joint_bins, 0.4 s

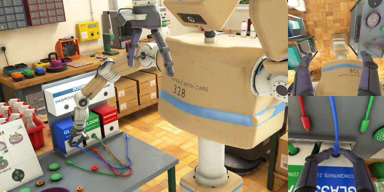R joints 9 72 -47 60 -38 -22 65, 201 -748 868, 2 -44 -90, 100 4 0, 8, tips 0 -12 144, 0 12 145. L joints 165 -10 -147 68 -4 94 -60, 340 65 1463, 0 0 -100, 0 -100 0, 126, tips 0 75 146, 0 -74 147. Torso joints 670. Base. Camera 820 631 1660, -59 -73 -35, -76 65 -7

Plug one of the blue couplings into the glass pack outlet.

133 124 128 114 128 134 118 0 128 128 128 128 128 128 128 128 128 127 128 128 128 255 128 128 128 128 128 128 128 128 128 128
